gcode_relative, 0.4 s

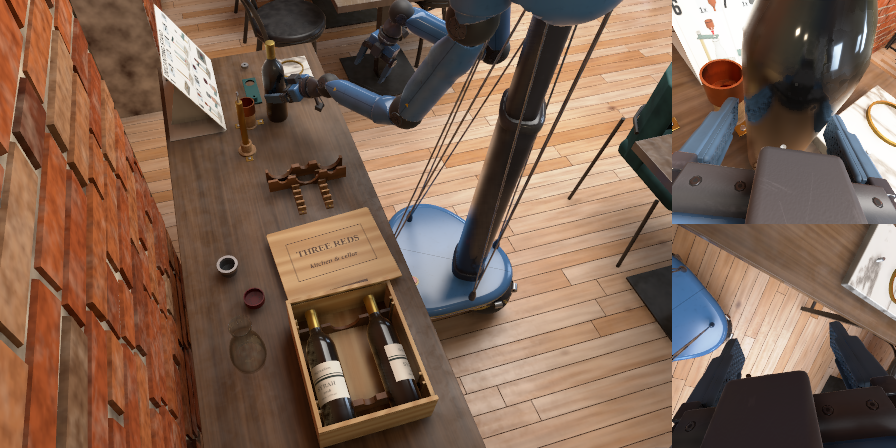R 363 -165 184, 36 6 -93, 88 -37 32, 91. L 659 -63 120, 88 -23 -42, -25 -97 1, 91. Base. Camera 102 1297 1264, 15 -59 -79, -97 -25 0

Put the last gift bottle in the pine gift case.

T2 G91 G1 X0.8 Y0.6 Z0.2 A0.1 B-0.1 C-0.1 S51.5
